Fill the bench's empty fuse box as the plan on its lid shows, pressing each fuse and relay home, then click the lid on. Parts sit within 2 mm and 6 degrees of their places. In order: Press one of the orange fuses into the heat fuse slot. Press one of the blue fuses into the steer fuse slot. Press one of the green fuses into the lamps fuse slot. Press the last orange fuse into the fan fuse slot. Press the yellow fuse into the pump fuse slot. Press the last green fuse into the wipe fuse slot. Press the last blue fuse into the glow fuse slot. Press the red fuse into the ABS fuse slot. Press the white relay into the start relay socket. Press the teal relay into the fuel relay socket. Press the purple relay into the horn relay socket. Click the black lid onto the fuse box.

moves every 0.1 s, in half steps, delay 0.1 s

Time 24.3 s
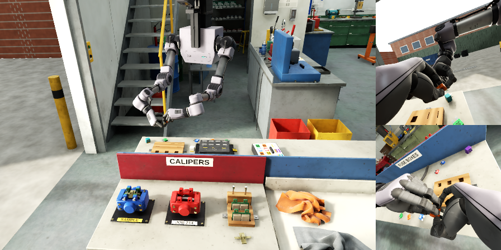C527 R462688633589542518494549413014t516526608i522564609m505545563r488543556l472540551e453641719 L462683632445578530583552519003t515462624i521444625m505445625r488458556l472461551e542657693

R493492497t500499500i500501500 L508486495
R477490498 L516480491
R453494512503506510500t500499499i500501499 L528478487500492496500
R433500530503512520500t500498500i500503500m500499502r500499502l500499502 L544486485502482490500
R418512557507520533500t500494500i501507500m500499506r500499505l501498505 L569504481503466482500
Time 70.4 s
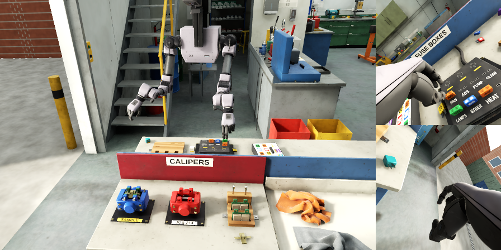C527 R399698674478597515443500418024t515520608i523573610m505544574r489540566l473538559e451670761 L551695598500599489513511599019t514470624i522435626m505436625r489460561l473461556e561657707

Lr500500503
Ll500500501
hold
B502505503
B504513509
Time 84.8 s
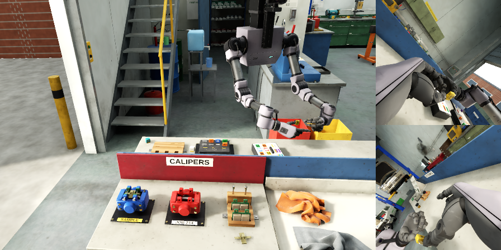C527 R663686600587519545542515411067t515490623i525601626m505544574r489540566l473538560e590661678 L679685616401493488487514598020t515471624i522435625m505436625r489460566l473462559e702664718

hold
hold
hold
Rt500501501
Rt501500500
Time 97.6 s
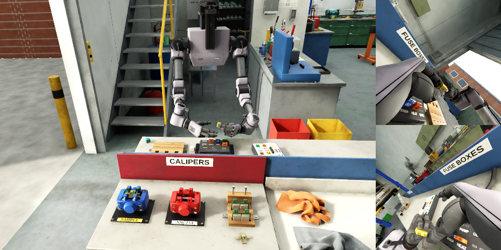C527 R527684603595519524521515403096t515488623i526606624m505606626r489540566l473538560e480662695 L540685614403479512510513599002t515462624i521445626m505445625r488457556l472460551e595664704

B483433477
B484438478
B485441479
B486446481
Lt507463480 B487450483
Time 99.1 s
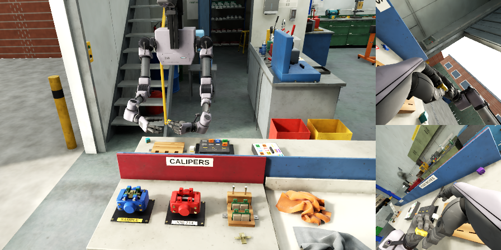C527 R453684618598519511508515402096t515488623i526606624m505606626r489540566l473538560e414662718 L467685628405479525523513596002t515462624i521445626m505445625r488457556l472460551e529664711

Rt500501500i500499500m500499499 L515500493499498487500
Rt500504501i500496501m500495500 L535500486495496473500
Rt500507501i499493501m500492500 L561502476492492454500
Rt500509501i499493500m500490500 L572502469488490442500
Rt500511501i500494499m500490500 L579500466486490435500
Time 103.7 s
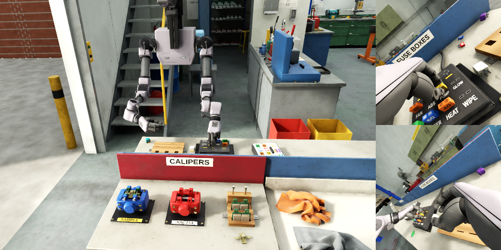C527 R452684618598519511508515401020t515529624i522564625m505564625r489540566l473538559e414662718 L530709600497599487517513598002t515461624i521444626m505445625r488457556l472460551e530663710

L499524513504500500500t504474488i499516494m500513493
L500512506502500501500t500501500i500501500m500501500
L499506504i500500499m500501500
L497500501500500500500t500501500m500500499
L497482501i500500499m500500499
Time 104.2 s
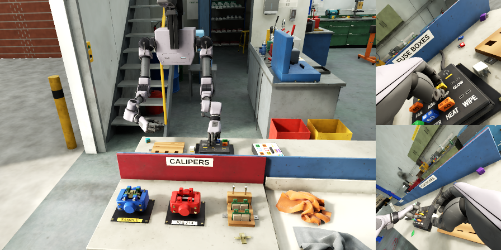C527 R452684618598519511508515401020t515529624i522564625m505564625r489540566l473538559e414662718 L530708600496599488517513598006t515463624i521442626m505443626r488457556l472460551e530663710

L499464502t500501500m500500499
L500448500t500504500i500496500m500497500r500500501
L501442498t500508500i501493500m500492500r500502505l500501504
L501444498t500506500i501494499m500494500r500501505
L500452500i500497499r500501505l500501504
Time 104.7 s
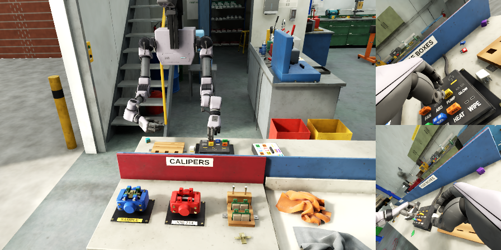C527 R452684618598519511508515402020t515529624i522564625m505564625r489540566l473538559e414662718 L530698600497599487517513598017t515469624i522436626m505437625r488459559l472461553e530663709

L500466500r500501505l500501504
L500476500r500501505l500501504
L500488500t500500501i500501501l500501503
hold
hold
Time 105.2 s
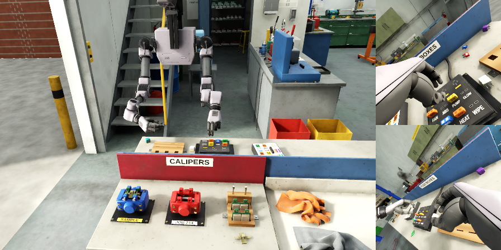C527 R452684618598519511508515402020t515529624i522564625m505564625r489540566l473538559e414662718 L530691600497599487517513598020t515471624i522435625m505436625r489460565l473462559e530662708

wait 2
Lt500505501i501494501m500503498
Lt500517502i502481503m500515486
Lt500531501i503468501m500520468
Lt500535498i503467498m500514460
Lt500526496m500505466
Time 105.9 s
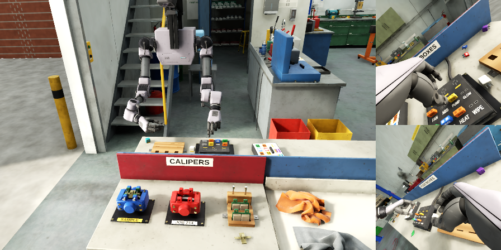C527 R452684618598519511508515402020t515529624i522564625m505564625r489540566l473538559e414662718 L530691600497599488517513598038t515487627i524417629m505451609r489460566l473462559e530662708

Lm500500482
Lm500500492
hold
L502500501500498500500t501499500i500501500
L511506511502488501500t500495501i499505500
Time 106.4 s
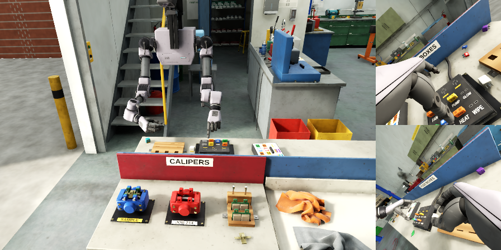C527 R452684618598519511508515402020t515529624i522564625m505564625r489540566l473538559e414662718 L530691600497599488517513598070t515512623i526397625m505456574r489460566l473462559e530662708

L525516524504474501500t500492501i499507500
L540528541506456500500t500490501i499507499
L553534552506442500500t500490500
L557536558508434501500t500490496i499505497
L561538560508432501500t500489491i499507493
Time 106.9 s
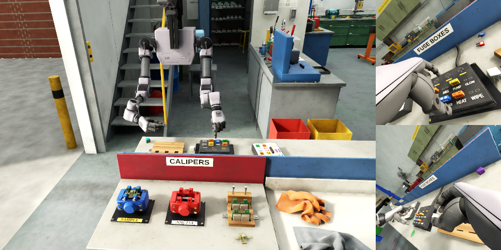C527 R452684618598519511508515402020t515529624i522564625m505564625r489540566l473538559e414662718 L539697609499600491482509598051t515499624i525409626m505456574r489460566l473462559e529666715

L562538558508432501500t500489487i499509489
L562538558508434501500t500490488i499509487
L558536554508438501500i499509491
L555534551508442501500t500496496i500504495
L541524537506456500500t500497499i500504499
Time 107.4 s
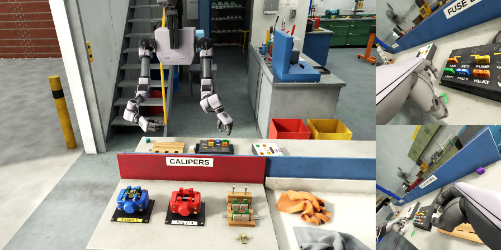C527 R452684618598519511508515402020t515529624i522564625m505564625r489540566l473538559e414662718 L554706624500600498431501573028t515484609i524424611m505456574r489460566l473462559e531669723

L527516525504470500500t500495499i500501499
L513508511t501492499i500505498m500500498r500500499l500500499
Lt500499500i500501500m500500501r500500501l500500501
L500500500500500500500m500500501
Lr500500501l500500501
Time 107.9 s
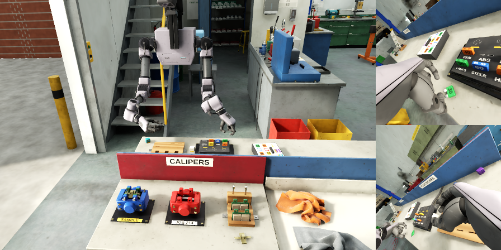C527 R452684618598519511508515402020t515529624i522564625m505564625r489540566l473538559e414662718 L559709628500600500419500559021t516478608i523428609m505456574r489460566l473462559e533669724

L500504500
L500518500t500501500
L501532498500498500500
L499544497
L500548496500498500500
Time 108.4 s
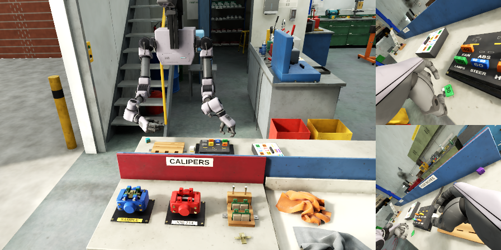C527 R452684618598519511508515402020t515529624i522564625m505564625r489540566l473538559e414662718 L559714628500600500419500558024t515480608i523427610m505456574r489460566l473462560e533669724

L501546498
L501540498
L500530500
L500518500
L500508500
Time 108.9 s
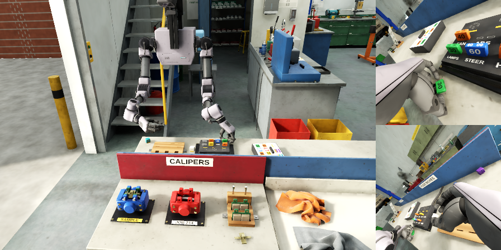C527 R452684618598519511508515402020t515529624i522564625m505564625r489540566l473538559e414662718 L559723628500600500419500558024t515480608i523427609m505456574r489460566l473462560e532669724

hold
hold
R500496500497498501500 Lt500496501i500503501
R503494499492496503500 Lt500494501i499504501
R503488497485494505500
R505486498483492506500 Lt500497500i499505500
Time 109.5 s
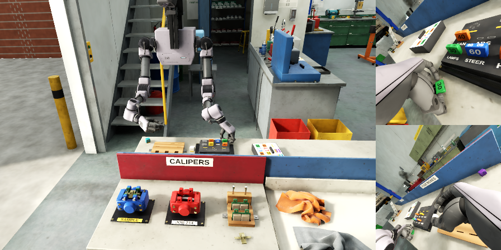C527 R453684618597521512510512401020t515529624i522564625m505564625r489540566l473538559e414662717 L559724627500600500419500558018t515477608i523431609m505456574r489460566l473462560e532669724

R505484498482492508500 Li499505500
R508484497482492508500 Lt500499500
R508484497480492507500 Lt500501500i500501500
R505486498480492507500 L499504504t501497499i500503498m500500497r500500497l500500498
R505486498480492507500 L499490504t501493498i499507497
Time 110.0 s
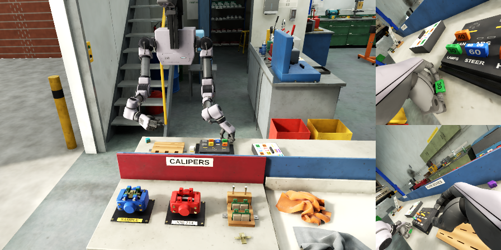C527 R454680617594530514516496401020t515529624i522564625m505564625r489540566l473538559e415661715 L559724627500600500419500558015t515476608i523435609m505456574r489460566l473462560e532669724

R507484498480490507500 L497472503t501492498m500500497r500500497l500500497
R508484497483490506500 L486456497502504505500t501491498i499509497m500500497r500500497
R506484496483492506500 L466450494506508511500t501491498i499510497m500500497r500500497l500500498
R506484496482492508500 L436450488513518522500m500500497r500500497l500500498
R505484498480492507500 L407450486518526532500t501490497i499510496m500500497r500500497l500500498
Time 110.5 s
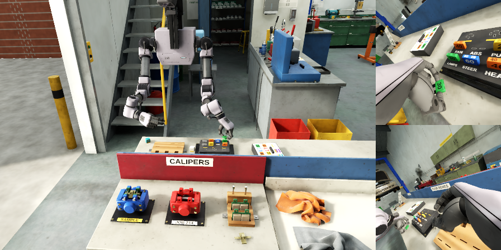C527 R456676616591538516524481405020t515529624i522564625m505564625r489540566l473538559e415659712 L554715627495600503421494561013t515474608i522436610m505456569r489460561l473462556e531669723

R508484497480492507500 L393450483522530538500m500500497l500500498
R508486497482492508500 L389452481522530538500m500500497r500499497l500499498
R508484497482492508500 L389450481524530539500
R506484496480492507500 L386450480523530541500t502490497i499510495m500500497l500499498
R505484498481490506500 L388450481523530541500m500499498r500499499l500499498
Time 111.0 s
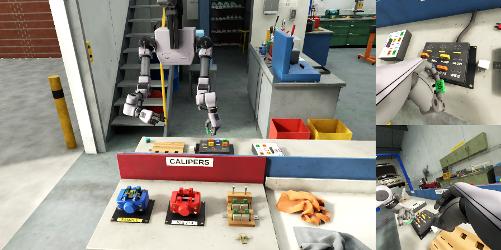C527 R458673616587547515533467412020t515529624i522564625m505564625r489540566l473538559e416658710 L526702624467591526447459574013t514474608i522436610m505456565r488459557l473461553e524664712

R507484498483490506500 L389454481521530540500
R508484497482492508500 L387452483523530541500
R508486497480492507500 L388454481522530538500
R507486498483492506500 L388452481522530538500
R507488498483492506500 L385452482521528540500
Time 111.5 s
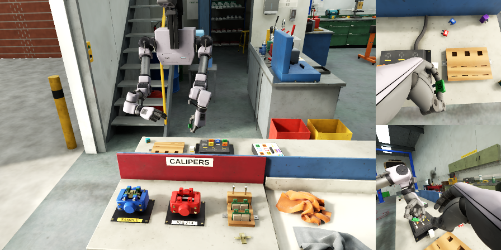C527 R459669615583555513542455421020t515529624i522564625m505564625r489540566l473538559e417656707 L496689620450568553486433573014t515474608i522436610m505455563r488458556l472460551e517652695

R515498499488494504500 L395458484521526536500
R526512504492496503500 L407464486518524532500
R538524506 L436474488512516524500
R545530506 L464486495508508514500
R535526505 L485496499
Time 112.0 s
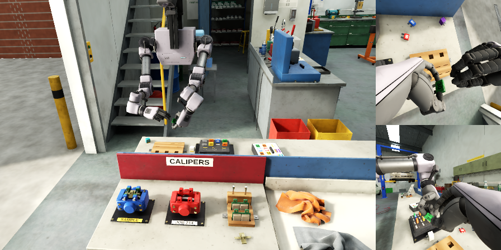C527 R465671615580558512547450427020t515529624i522564625m505564625r489540566l473538559e420655706 L474679617447545572520424561014t515474608i522436610m505455563r488458556l472460551e511634680

R521516502
R508506501
hold
hold
hold
R502504501499502497500t500503500i500497500m500497500
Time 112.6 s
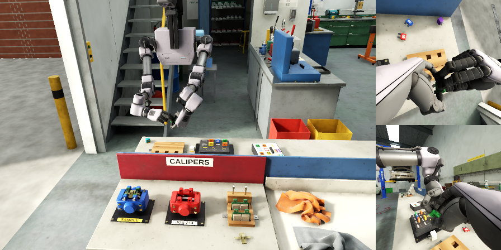C527 R470674616580558511546450427020t515529624i522564625m505564625r489540566l473538559e424656707 L472679617447543573520423561014t515474608i522436610m505455563r488458556l472460551e511631678

R506506502497506497500t500505500i500495500m500495500 L500500500
Rm500495500
Rt500504500i500495500m500495500
Rt500504500i500495500m500495500
Rt500504500i500499500m500495500
